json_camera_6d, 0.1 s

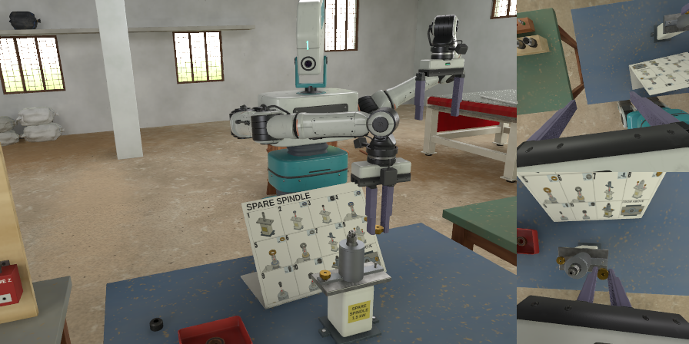R 289 135 984, 4 96 29, 97 -10 21, 24. L 557 -181 1265, 4 96 29, -94 13 -31, 128. Base. Camera 689, -4 -96 -29
{"right": {"position": [0.289, 0.135, 0.984], "rotation": [-0.227, -0.271, 0.935, 0.973, -0.098, 0.208], "gripper": 0.024}, "left": {"position": [0.557, -0.181, 1.265], "rotation": [0.334, 0.259, -0.906, -0.942, 0.130, -0.310], "gripper": 0.128}, "base": [0.000, 0.000, 0.000]}

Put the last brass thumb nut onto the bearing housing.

{"right": {"position": [0.291, 0.181, 0.998], "rotation": [-0.377, -0.252, 0.891, 0.926, -0.140, 0.352], "gripper": 0.000}, "left": {"position": [0.558, -0.181, 1.265], "rotation": [0.334, 0.259, -0.906, -0.942, 0.130, -0.310], "gripper": 0.128}, "base": [0.000, 0.000, 0.000]}
